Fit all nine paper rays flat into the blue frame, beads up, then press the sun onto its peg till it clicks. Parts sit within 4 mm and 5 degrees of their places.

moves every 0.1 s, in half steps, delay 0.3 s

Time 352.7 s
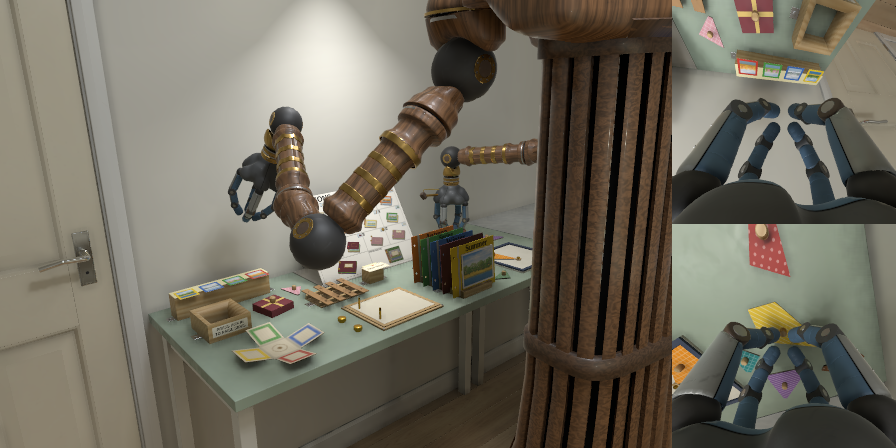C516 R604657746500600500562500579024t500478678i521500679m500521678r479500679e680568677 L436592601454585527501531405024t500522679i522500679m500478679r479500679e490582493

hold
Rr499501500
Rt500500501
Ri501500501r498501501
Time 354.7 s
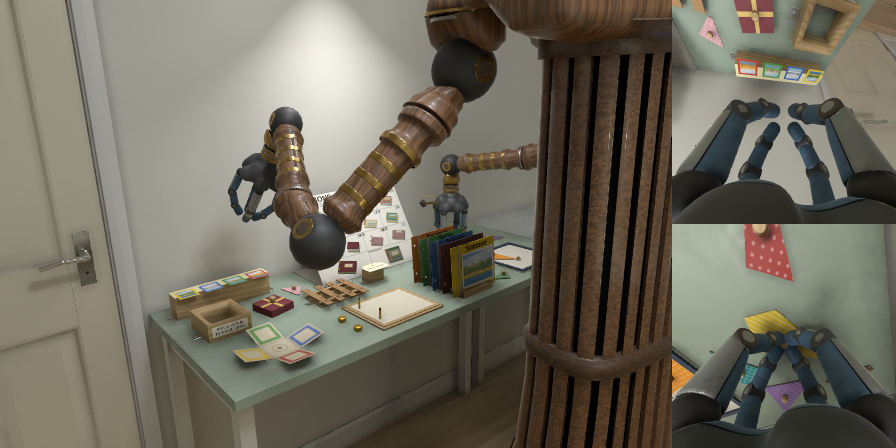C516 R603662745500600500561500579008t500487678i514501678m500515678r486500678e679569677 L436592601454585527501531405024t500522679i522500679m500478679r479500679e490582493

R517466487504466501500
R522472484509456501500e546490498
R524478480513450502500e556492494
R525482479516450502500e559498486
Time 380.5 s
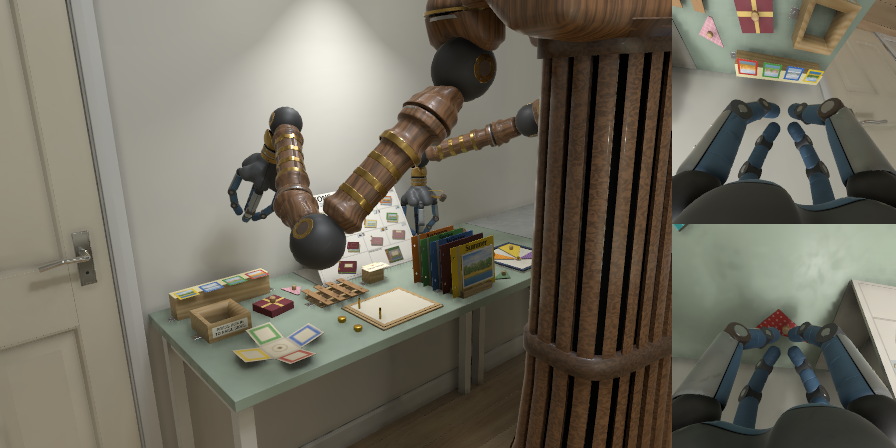C516 R572655736500600499400500501024t500478679i522500679m500522679r479500679e657550686 L436592601454585527501531405024t500522679i522500679m500478679r479500679e490581493

R501510498
hold
hold
hold
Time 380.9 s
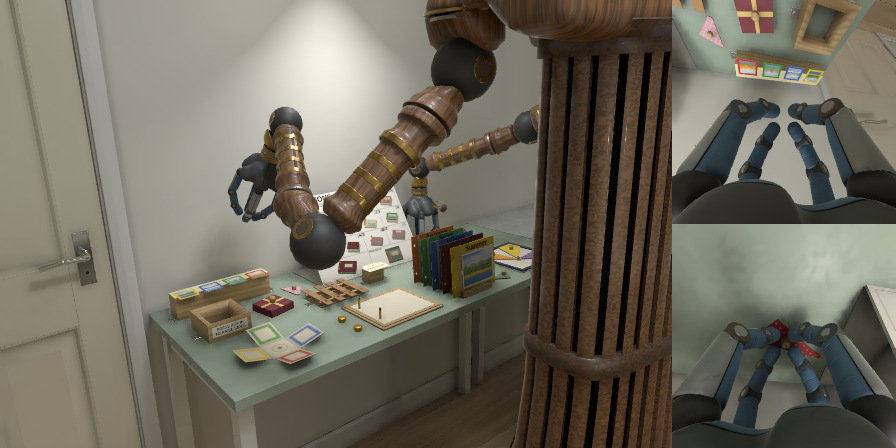C516 R572661736500600500400500501023t500479679i522500679m500521679r479500678e656553685 L436592601454585527501531405024t500522679i522500679m500478679r479500679e490581493

hold
R503500500500498500500t500504500i495500500m500496500r504500500
hold
Rt500504500m500496500r504500500
Rt500504500i500500499m500496500r504500500
Rt500504500m500501500r504500500
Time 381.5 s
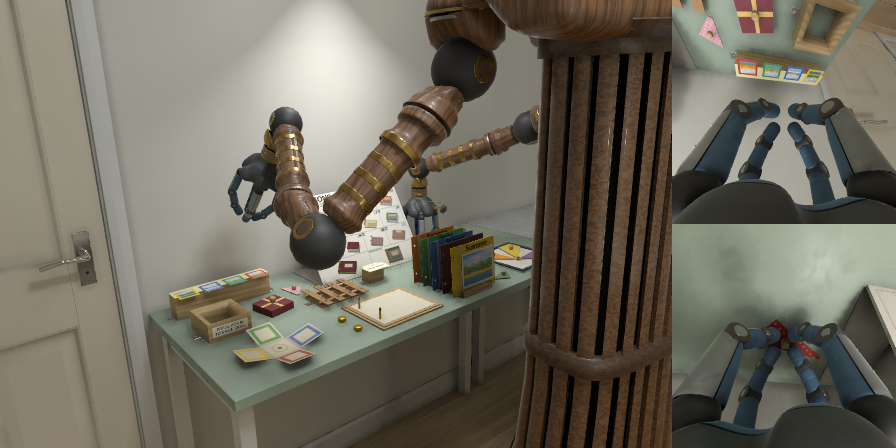C516 R572661736500600500400500500020t500480679i520500679m500520679r480500679e655553685 L436592601454585527501531405024t500522679i522500679m500478679r479500679e490581493

Rt500504500m500501500r504500500
Rt500504500r499500500
Rt500502499i495500498m500495498r504500498
Rt500506495i488500494m500487493r511499493
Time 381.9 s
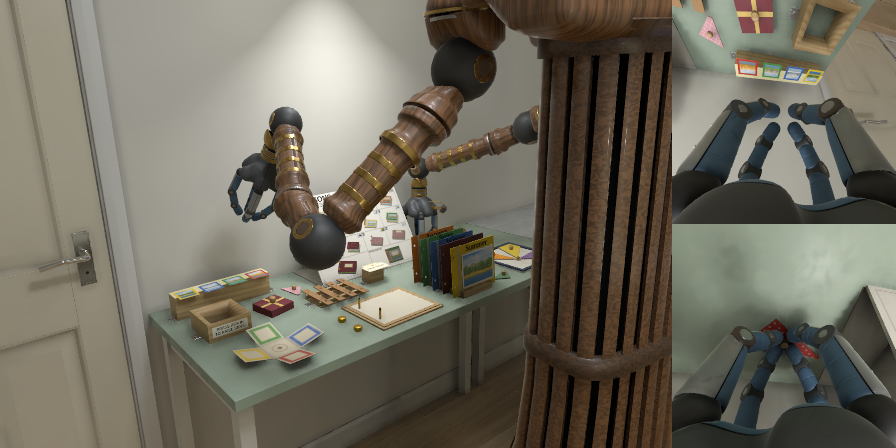C516 R572661736500600500400500500012t500485679i520500679m500517679r485500679e655553685 L436592601454585527501531405024t500522679i522500679m500478679r479500679e490581493

R501498498t500511493i481500490m500479489r519500489
R504486498t500512492i483500490m500480488e499490504
R510472497502500501500i485501491m500481489e515482511
R529460491505494504500
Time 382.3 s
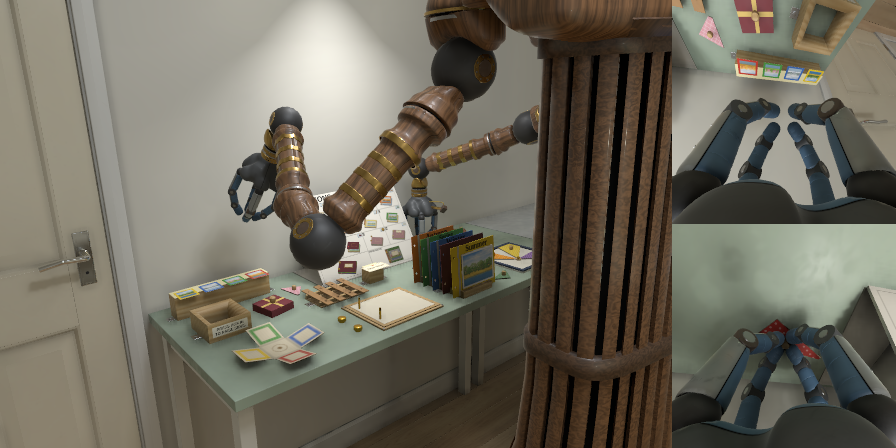C516 R572662736500600500400500500009t500487678i516499677m500516678r487500678e655553685 L436592601454585527501531405024t500522679i522500679m500478679r479500679e490581493

R550456479508488506500t500511493
R564462477516486509500
R566474474523484512500
R568478470526482512500e617492488
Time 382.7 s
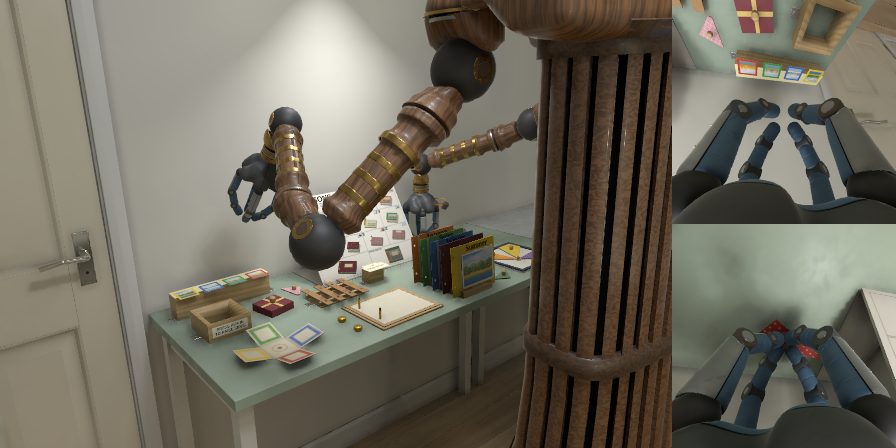C516 R576655734499600503400499497008t500488677i515499676m500516678r487500677e669549688 L436592601454585527501531405024t500522679i522500679m500478679r479500679e490582493

R578482468532482511500e624492479
R589488463537480510500e629498465
R594494459531480505500e614496462
R595496460522480496500
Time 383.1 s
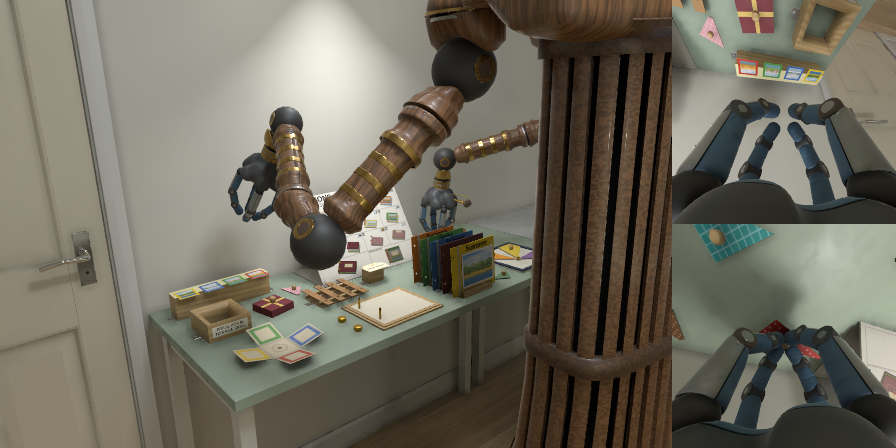C516 R590649729489597522402493483008t500488677i515499676m500516678r487500677e697547685 L437592601454585527501531405024t500522679i522500679m500478679r479500679e490582493

R597500462513480489500
R596500463505480484500
R595500465497480480500
R595500468490480480500
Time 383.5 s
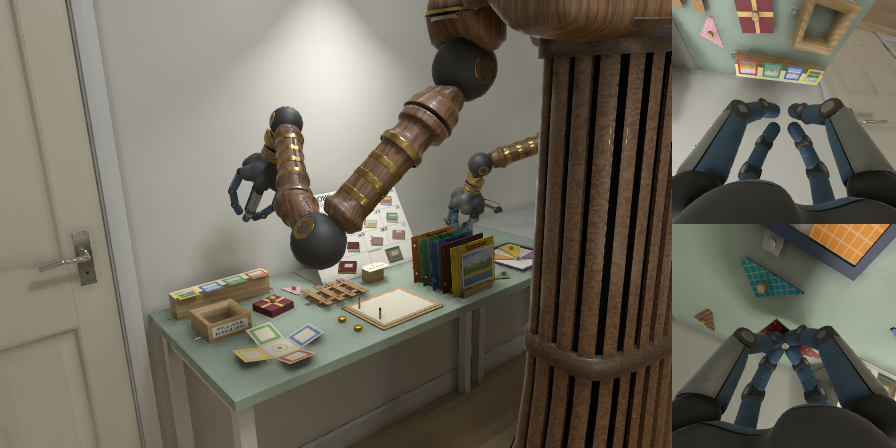C516 R614647720483590540406498465008t500488677i515499676m500516678r487499677e721544677 L437592601454585527501531405024t500522679i522500679m500478679r479500679e490581493

R595502468476480478500
R595504468465480477500
R594508469460478481500
R590510471462478485500
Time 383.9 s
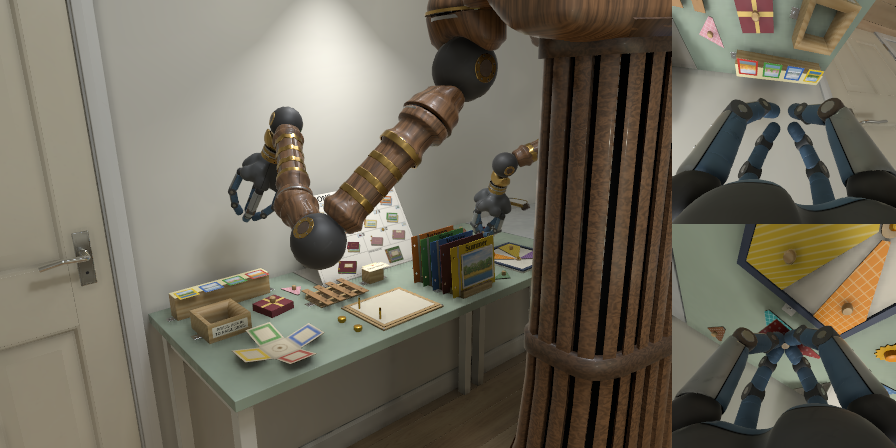C516 R635648712491595531414508450008t500488677i515499676m500516678r487500677e731530675 L437592601454585527501531405024t500522679i522500679m500478679r479500679e490581493

R578512475470482490500
R563514481479486495500e518494489
R542516486490490497500t500511494m499481489r517502490e519518484
R521518491496494499500e512528487
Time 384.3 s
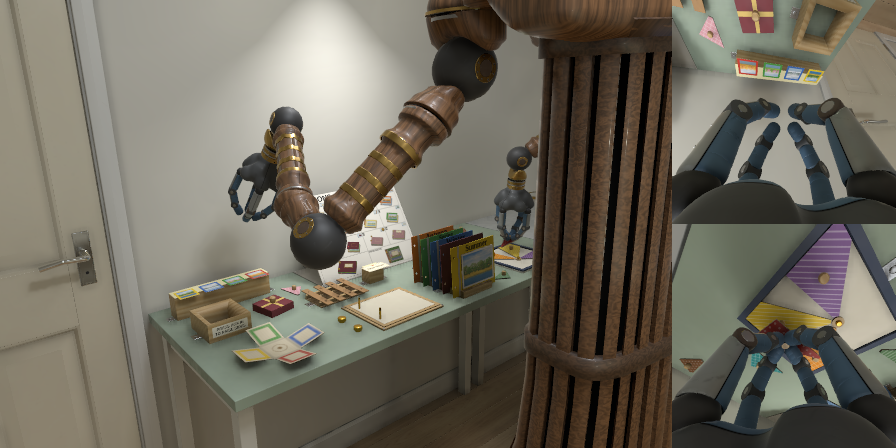C516 R653650705498600507423504436008t500488677i515499676m500516678r487499677e735516676 L437592602454585527501531405024t500522679i522500679m500478679r479500679e490581493

R508510496e501520496
R501502498e497508500
Re495502504
hold
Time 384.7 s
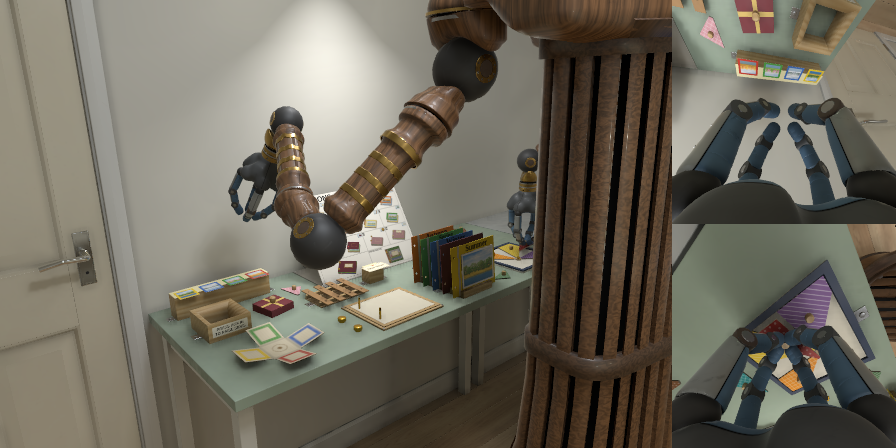C516 R661654702499600500428499431008t500488677i515499676m500516678r487500677e738520673 L437592601454585527501531405024t500522679i522500679m500478679r479500679e490581493

hold
hold
hold
hold
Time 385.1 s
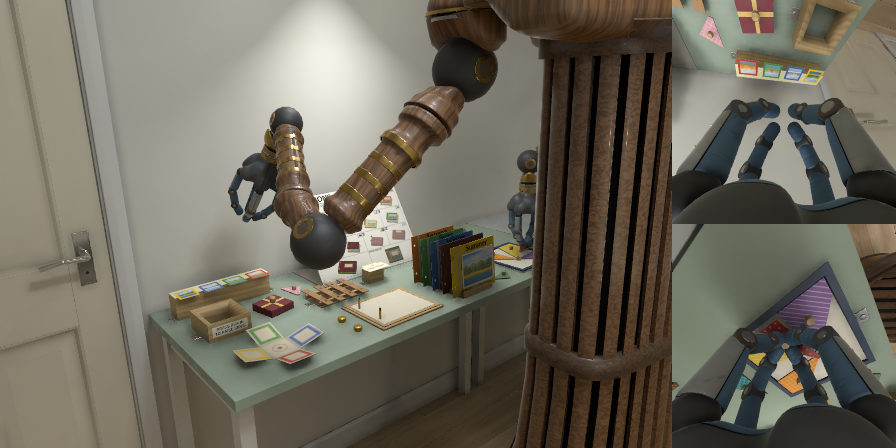C516 R661654702500600500427500431008t500488677i515499676m500516678r487500677e738520673 L437592602454585527501531405024t500522679i522500679m500478679r479500679e490581493

hold
R498500499
R497500498
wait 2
R501498498
hold
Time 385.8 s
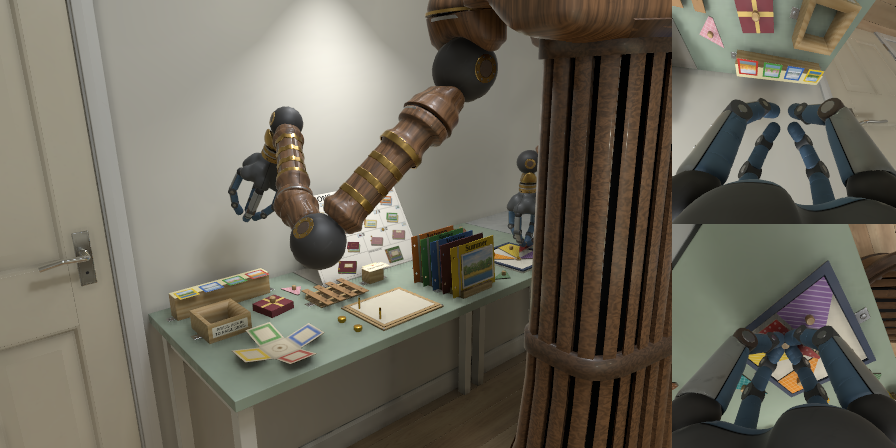C516 R660655702500600500427500431008t500488677i515499676m500516678r487500677e738520673 L437592602454585527501531405024t500522679i522500679m500478679r479500679e490581493

R504502501502500497500i485501491m498481489
R506508505506502495500
R505512506508502496500
R502512504
R500510500
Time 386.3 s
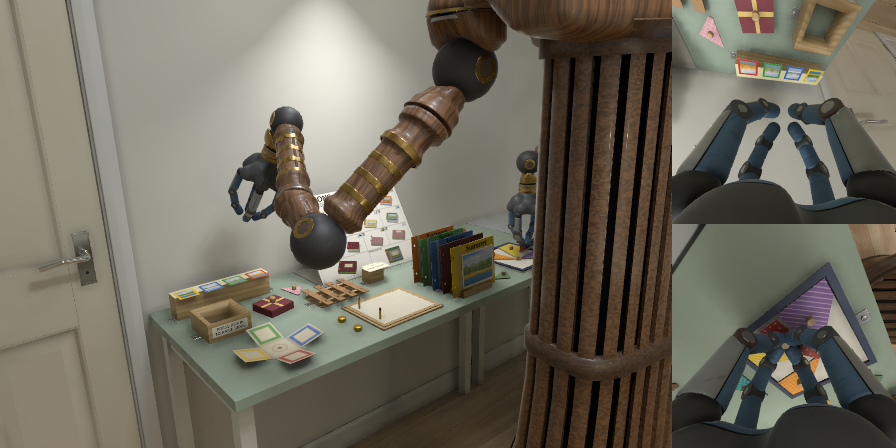C516 R661656703502600502427503432008t500488677i515499676m500516678r487500677e737521673 L437592602454585527501531405024t500522679i522500679m500478679r479500679e490581493

R501510498
R501506496
R497502493
R496500492
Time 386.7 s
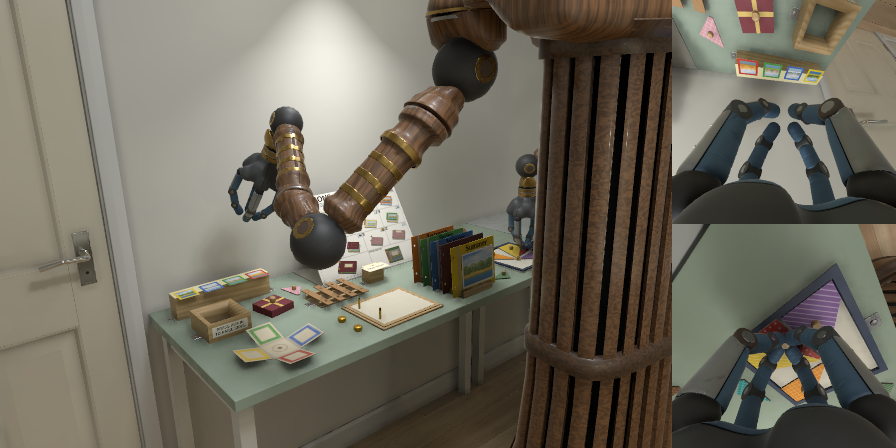C516 R662659704503600504427505432008t500488677i515499676m500516678r487500677e737523673 L437592602454585527501531405024t500522679i522500679m500478679r479500679e490581493

R496500492
R497500493
R499500494499500502500
R500500497496500502500
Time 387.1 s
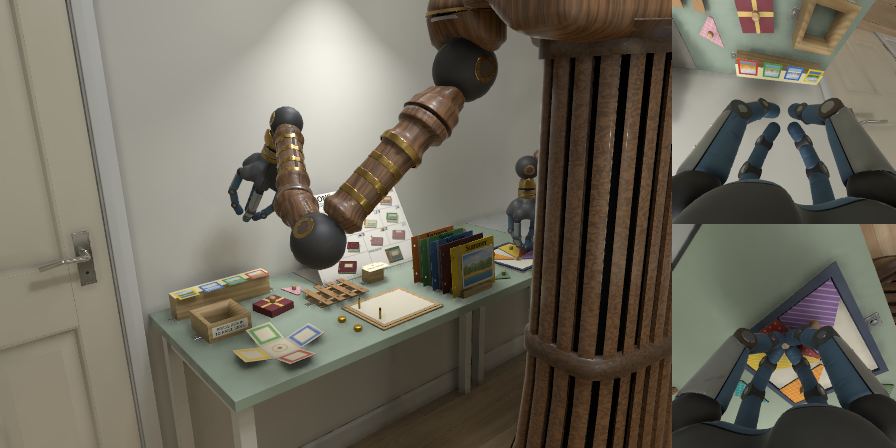C516 R661659703503600504427505432008t500488677i515499676m500516678r487500677e736524673 L437592602454585527501531405024t500522679i522500679m500478679r479500679e490581493

R502502501495500504500
hold
R503500500496500502500
hold
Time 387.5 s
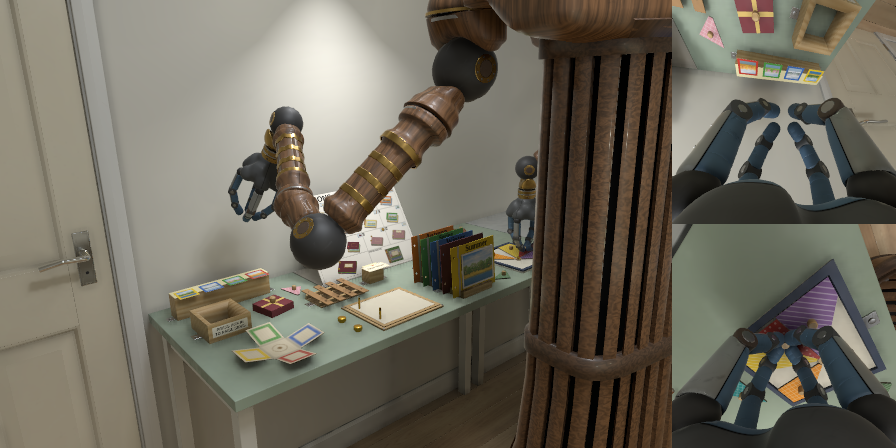C516 R660660702501600501427502432008t500488677i515499676m500516678r487500677e737524673 L437592602454585527501531405024t500522679i522500679m500478679r479500679e490581493

R504498501
hold
hold
R501500498
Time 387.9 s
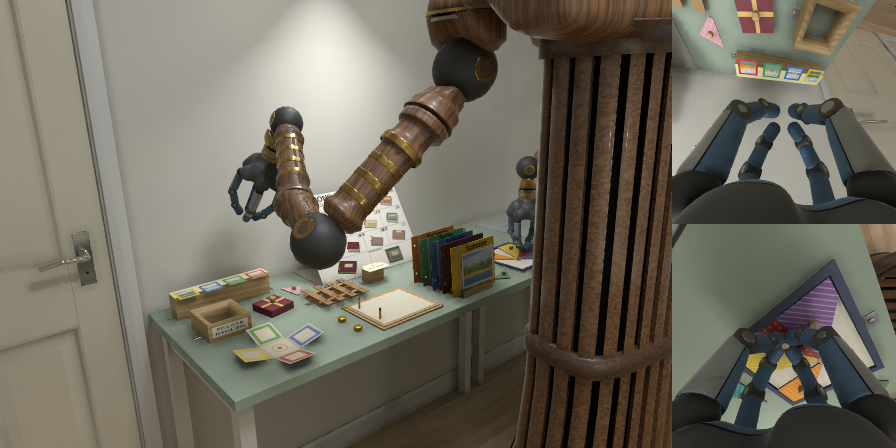C516 R661660703500600500427500432008t500488677i515499676m500516678r487500677e737524673 L437592602454585527501531405024t500522679i522500679m500478679r479500679e490581493

R501502498
hold
hold
hold
hold
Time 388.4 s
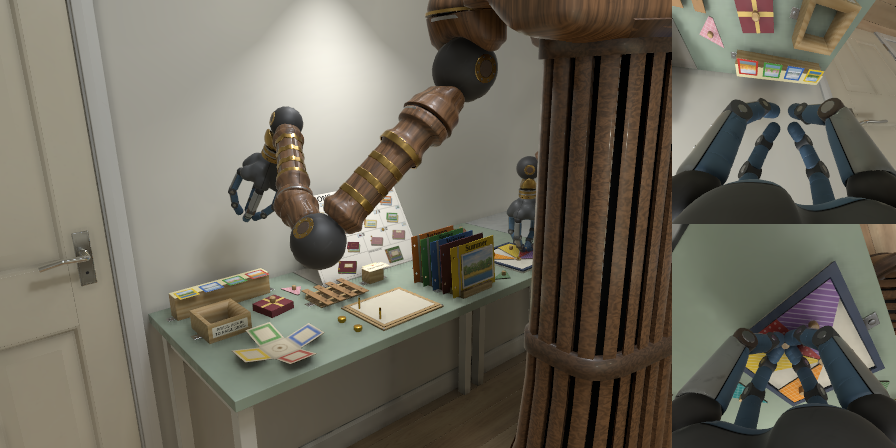C516 R661660703500600500427500432008t500488677i515499676m500516678r487500677e737524673 L437592602454585527501531405024t500522679i522500679m500478679r479500679e490581493

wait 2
Rt500505497i492500496m499490495r508501496
Rt500499500i499500500m500499500r501500500
Ri501500500m500501500r499500500
R500498500t500499500i502500500m500502500r499500500
R500498500t500499499i502500499m500502499r498500499
R500496497t500498499i503500499m500502499r497500499
Rt500497500i503500500m500504500r496500500
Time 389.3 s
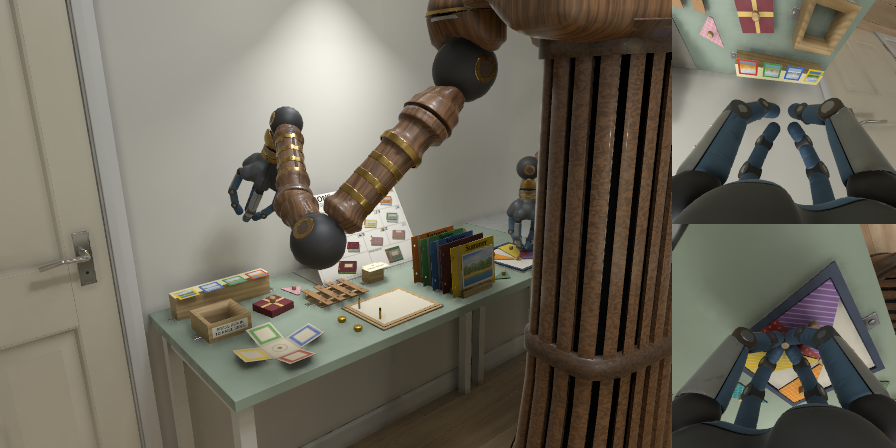C516 R661660703500600500427500432013t500486678i517499677m500518678r485500678e737524673 L437592602454585527501531405024t500522679i522500679m500478679r479500679e490581493

R501498498t500495500m500503500r496500500
Rt500495501i502501502m500502501r496500501
hold
Rt500498501r498500501
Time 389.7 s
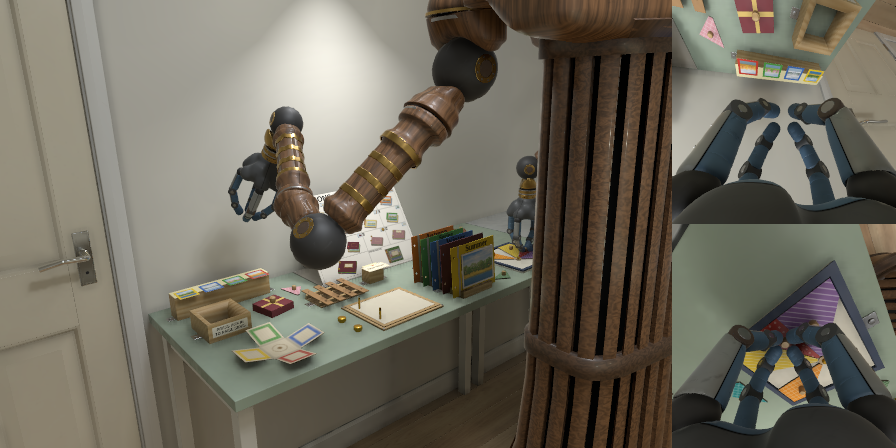C516 R661660703500600500427500432020t500482677i520499677m500521678r482499678e737524673 L437592602454585527501531405024t500522679i522500679m500478679r479500679e490581493

R500490497
R499478494502498501500r499500501
R490464483504494501500i501500500
R479454468507488500500
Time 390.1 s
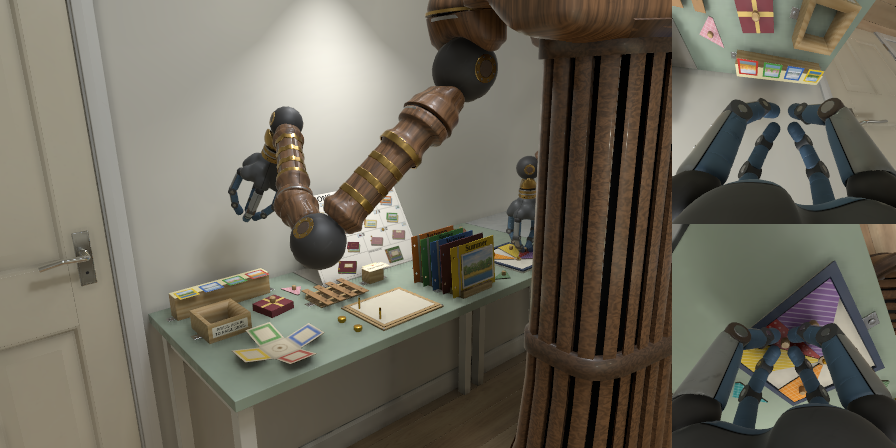C516 R661659703500600500427500432023t500479678i521500678m500522679r479499678e737524673 L437592602454585527501531405024t500522679i522500679m500478679r479500679e490581493

R468452449517480500500
R458454432523476502500t500499500
R454456424525474503500
R451458425520472502500
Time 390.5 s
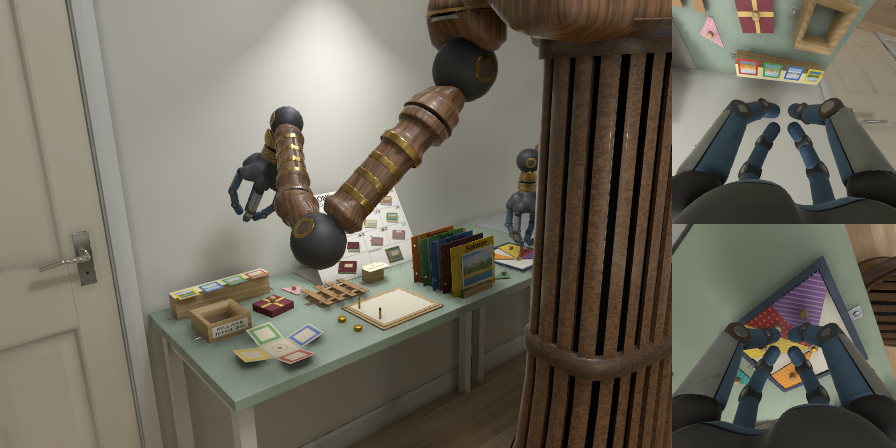C516 R656650696499600507434505425023t500479679i522500678m500521679r479499679e739518672 L437592602454585527501531405024t500522679i522500679m500478679r479500679e490581493

R450460426512472501500
R451460428503474500500
R453460429495474496500
R452460430487472493500
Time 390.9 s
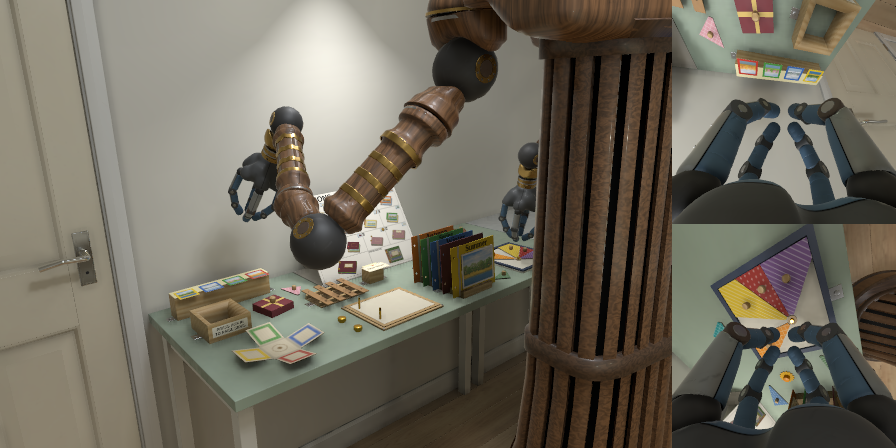C516 R645640680494598521451516414024t500478679i522500678m500521679r479499679e738519673 L437592601454585527501531405024t500522679i522500679m500478679r479500679e490581493

R452460433480474490500
R454460434475474490500
R461466442479478492500
R467472454485482494500
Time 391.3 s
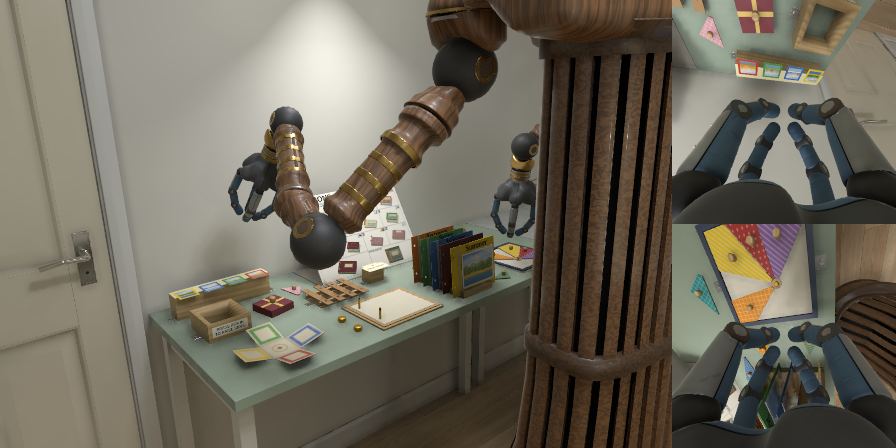C516 R634631665495599513470511405024t500478679i522500678m500521679r479499679e726513682 L437592602454585527501531405024t500522679i522500679m500478679r479500679e489581493

R477480466491488496500
R488488476497492498500
R497494488498496499500
R500498497
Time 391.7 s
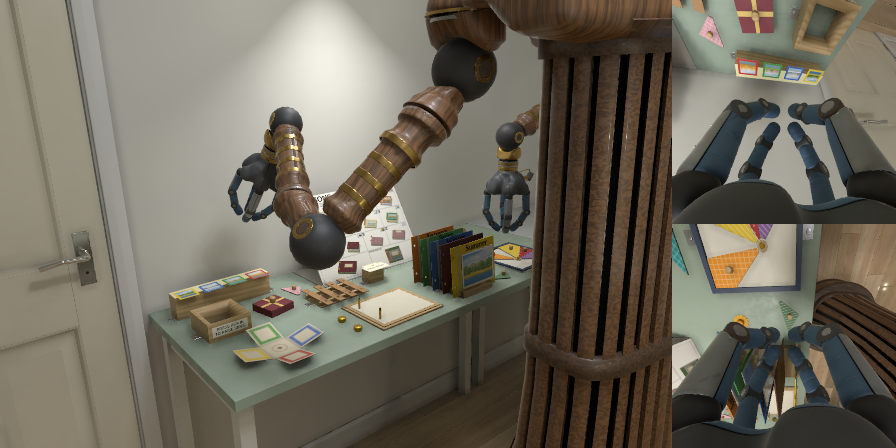C516 R627625653500600501485501401024t500478679i522500678m500521679r479499679e714508688 L436592601454585527501531405024t500522679i522500679m500478679r479500679e490581493

R500500500499500502500
hold
hold
R503512500
